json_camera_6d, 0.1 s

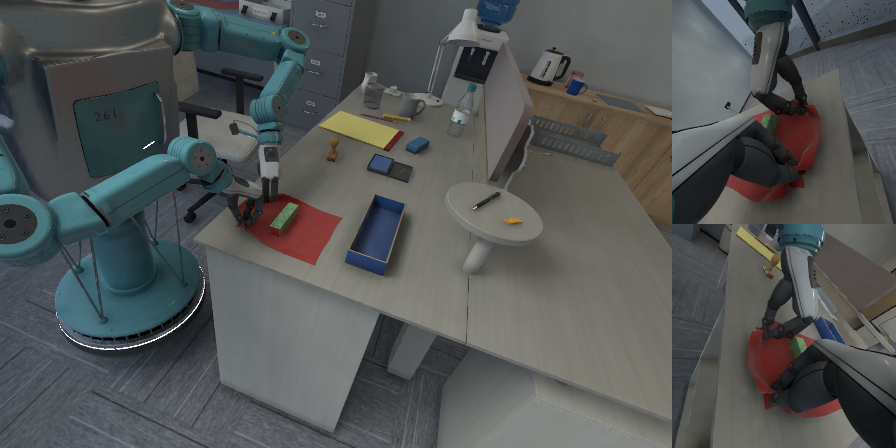R -220 -12 832, -15 77 63, 86 -21 47, 0, tips 15 36 126, 21 49 125, 4 48 126. L -183 -71 913, -16 77 62, -33 -64 70, 0, tips 15 -37 126, 22 -50 126, 4 -48 126. Base. Camera 561, 16 -77 -62
{"right": {"position": [-0.220, -0.012, 0.832], "rotation": [-0.487, -0.609, 0.627, 0.860, -0.209, 0.466], "gripper": 0.000, "thumb": [0.015, 0.036, 0.126], "index": [0.021, 0.049, 0.125], "middle": [0.004, 0.048, 0.126]}, "left": {"position": [-0.183, -0.071, 0.913], "rotation": [-0.929, 0.095, -0.358, -0.333, -0.635, 0.697], "gripper": 0.000, "thumb": [0.015, -0.037, 0.126], "index": [0.022, -0.050, 0.126], "middle": [0.004, -0.048, 0.126]}, "base": [0.000, 0.000, 0.000]}

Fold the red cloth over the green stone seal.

{"right": {"position": [-0.213, -0.025, 0.819], "rotation": [-0.487, -0.608, 0.626, 0.860, -0.212, 0.464], "gripper": 0.000, "thumb": [0.017, 0.058, 0.118], "index": [0.019, 0.035, 0.119], "middle": [0.005, 0.041, 0.122]}, "left": {"position": [-0.176, -0.084, 0.901], "rotation": [-0.929, 0.096, -0.358, -0.334, -0.634, 0.697], "gripper": 0.000, "thumb": [0.016, -0.058, 0.118], "index": [0.020, -0.036, 0.120], "middle": [0.005, -0.041, 0.122]}, "base": [0.000, 0.000, 0.000]}
